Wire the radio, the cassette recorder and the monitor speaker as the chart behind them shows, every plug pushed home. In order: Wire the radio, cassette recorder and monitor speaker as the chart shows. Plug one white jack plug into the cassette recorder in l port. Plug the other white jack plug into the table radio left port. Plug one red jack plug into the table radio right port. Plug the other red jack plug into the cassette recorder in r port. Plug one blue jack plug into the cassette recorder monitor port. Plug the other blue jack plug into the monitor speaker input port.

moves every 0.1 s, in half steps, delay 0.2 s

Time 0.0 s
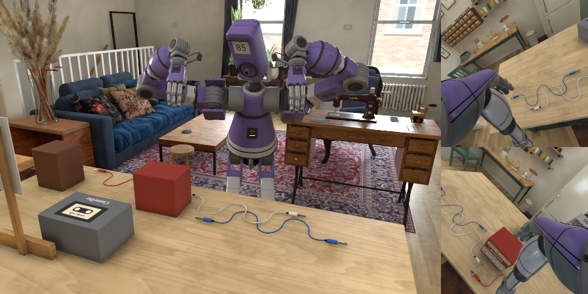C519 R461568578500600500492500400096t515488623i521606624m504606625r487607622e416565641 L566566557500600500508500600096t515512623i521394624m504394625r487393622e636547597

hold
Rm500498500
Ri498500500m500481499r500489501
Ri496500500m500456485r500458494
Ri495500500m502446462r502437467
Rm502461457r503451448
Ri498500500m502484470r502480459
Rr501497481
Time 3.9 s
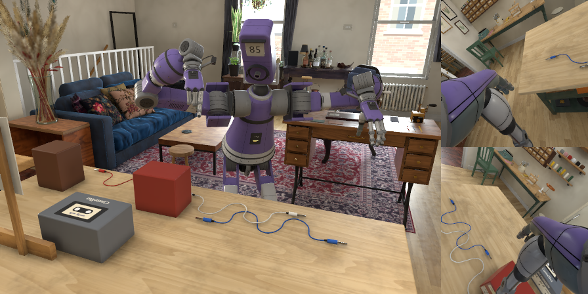C519 R485568539500600500515500401072t515488623i515606624m506544574r490540566e427564590 L642598559500600500485500599096t515512623i521394624m504394625r487393622e670579646

hold
hold
hold
hold
hold
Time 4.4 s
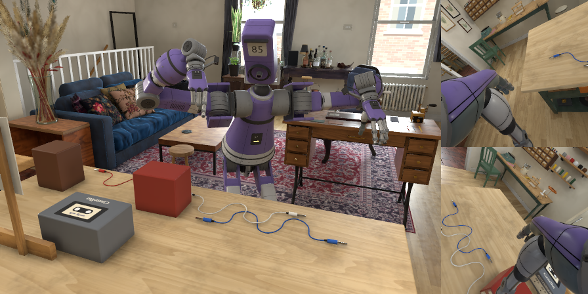C519 R485568540500600500515500401072t515488623i515606624m506544574r490540566e427565590 L643598561500600500485500599096t515512623i521394624m504394625r487393622e670579647

hold
R516516497500502498500t500505501i500495501
R533536491500506498500t500511502i500490502
R551554485500508498500t500512501i500488501
R563566484500510496500t500511499i500487495
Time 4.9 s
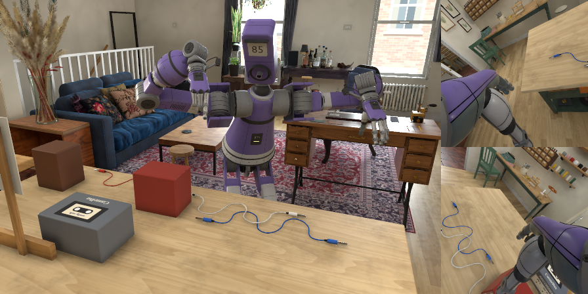C519 R488572538501600500513500401064t515493624i515600625m506544574r490540566e428565589 L643598560500600500485500599096t515512623i521394624m504394625r487393622e670579647

R573578481501512494500t500510494i500489491
R575580481499512494500t500511487i501489484
R577584481499512494500t501511484i501489487e533498449
R577584481499512494500t501509488i501490492
R575582481499512494500t501511494i501490498
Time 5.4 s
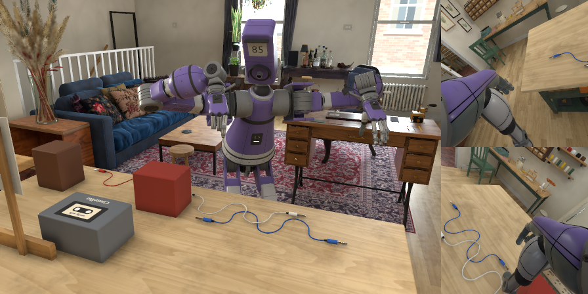C519 R507592533505600500502500400033t516513613i516578610m506544574r490540566e434565577 L643598560500600500485500599096t515512623i521394624m504394625r487393622e670579647

R577582481499512494500t500510498i500495500
R577580481500512496500t500504499i500495500
R576582479500512496500
R574582479497512494500t500499500e571524439
R577584481497512494500t500502500e575534445
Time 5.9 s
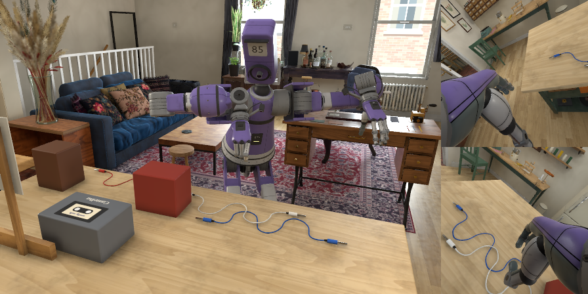C519 R526611529508600500492501400017t517524606i517568608m506544574r490540566e446568563 L643598560500600500485500599096t515512623i521394624m504394625r487393622e670579647

R577582481497512494500t501503500e582538450
R577582481497512494500t500501499i500498499
R574580479497512494500t500504499i501495498m500500498r500500498
R575582481499512494500t500501500i500499500m501500500r500499500
R567572482497510494500i499502501m500500501r500500501
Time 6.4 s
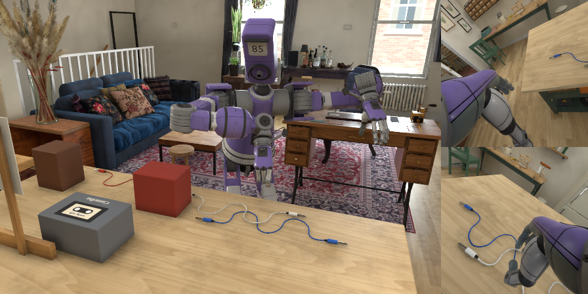C519 R549636523513599497480500402013t517526606i518565607m506544574r490540565e472580547 L643598560500600500485500599096t515512623i521394624m504394625r487393622e670579647

R559564484498510496500i499503501r500500501
R545548488498508498500
R529532491500506498500
R514516495
hold
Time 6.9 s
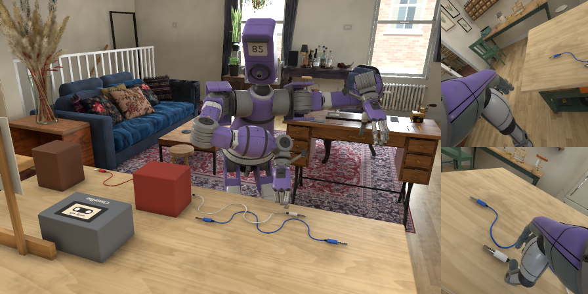C519 R563651520516599496472500404014t517527606i517567608m506544574r490540566e488590544 L643598560500600500485500599096t515512623i521394624m504394625r487393622e670579647

hold
hold
R502502498
R502506498498504500500
R504510500498506500500
R504512500500508500500
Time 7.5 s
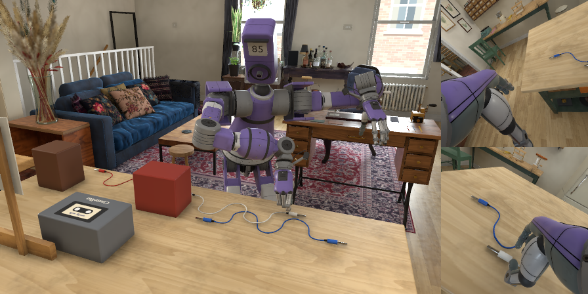C519 R564652519516599495471500404014t517527606i517567608m506544574r490540566e489591544 L643598560500600500485500599096t515512623i521394624m504394625r487393622e670579647

R504512500500508498500
R504510500500506498500
R502510500500504500500
R502512498
R502512500
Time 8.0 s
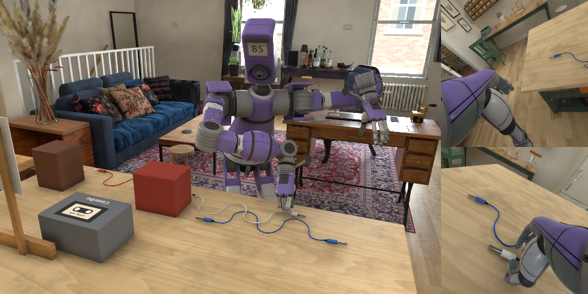C519 R565655519517598494465500406014t517527606i517567608m506544574r490540566e491593544 L643598560500600500485500599096t515512623i521394624m504394625r487393622e670579647

R502512500
R502512500
R502510500
R500510500
R500512500
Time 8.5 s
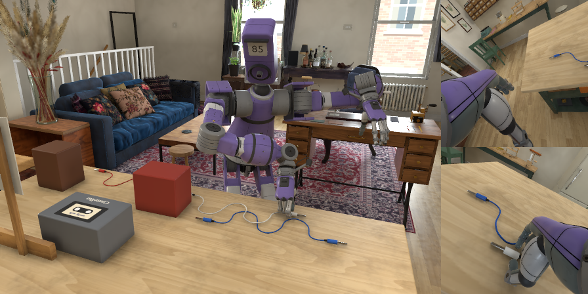C519 R565658519517598494465500406014t517527606i517567608m506544574r490540566e492594544 L643598560500600500485500599096t515512623i521394624m504394625r487393622e670579647

R500512500
R500512500
R500500500
hold
Rt500500501
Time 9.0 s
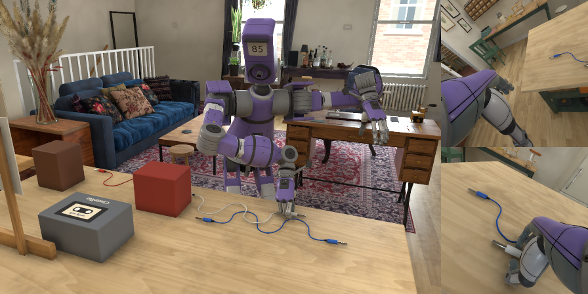C519 R565660519517598493465500406014t517527605i517568607m506544574r490540566e493596544 L643598561500600500485500599096t515512623i521394624m504394625r487393622e670579647

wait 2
Ri500499500
R498500500t500504500i500496500
R498498500500502500500t500505500i500495500
Ri500495500
Ri500495500
Rt500501500i500495500
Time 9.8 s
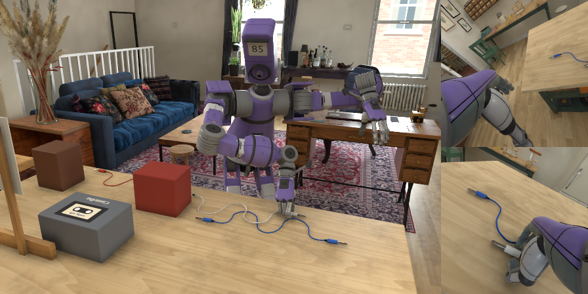C519 R565660519516598494465500406009t517530607i517565608m506543574r490540566e492595544 L643598560500600500485500599096t515512623i521394624m504394625r487393622e670579647

Rt501501500i501495500
Rt501503500i501495500
Rt500502500i500499500
R500500500t500506497i501493496m500500499r500500499
R500496500t501515491i503485490m500500497r500500497
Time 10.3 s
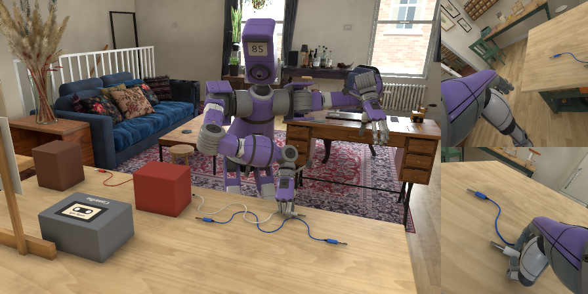C519 R565659519517598493464500407003t518533607i518559609m506543574r490540566e492595544 L643598560500600500485500599096t515512623i521394624m504394625r487393622e670579647

R500488500t503521486i505479485
R500478500m500500497r500500497
R500470498t503520488m500500497r500500497
R500464498m500500497
R500466500m500500497r500500497
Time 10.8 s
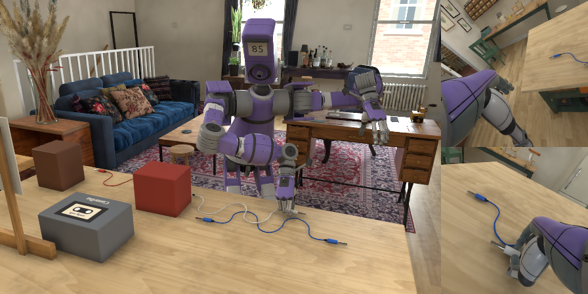C519 R565657519517598493464500407000t518535605i519557607m506544571r490540563e492594544 L643598560500600500485500599096t515512623i521394624m504394625r487393622e670579647

hold
Rm500500497r500501497
R500500500
Rm500500497r500501498
R502490498
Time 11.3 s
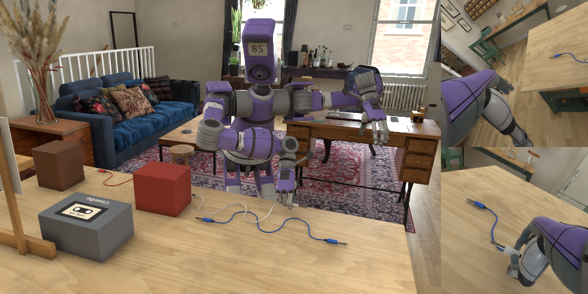C519 R565651519517598493464500407000t518536605i518557608m506544567r490541559e492591543 L643598560500600500485500599096t515512623i521394624m504394625r487393622e670579647

R505470491499504494500
R510446483497506486500m500501499r500501499
R516424476496508480500
R519406472496510476500
R521396468496512474500
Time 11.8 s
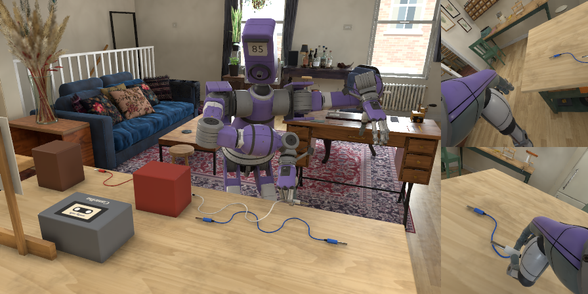C519 R567642516523597492462501408000t518536605i518557608m506544563r490542556e490587543 L643598560500600500485500599096t515512623i521394624m504394625r487393622e670579647

R523394468496512474500
R523394470496510474500
R525390467493512473500
R523390468493512473500
R523396470495512472500
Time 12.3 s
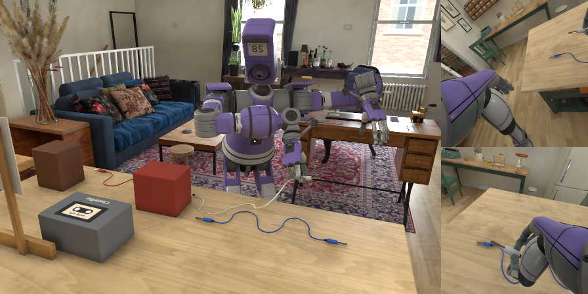C519 R574614508544589484453508412000t518536605i518557608m506545563r490542556e490577543 L643598560500600500485500599096t515512623i521394624m504394625r487393622e670579647

R523394468495512472500
R523394468495512472500
R523392468493510473500
R523394470493510473500
R523396470494512474500
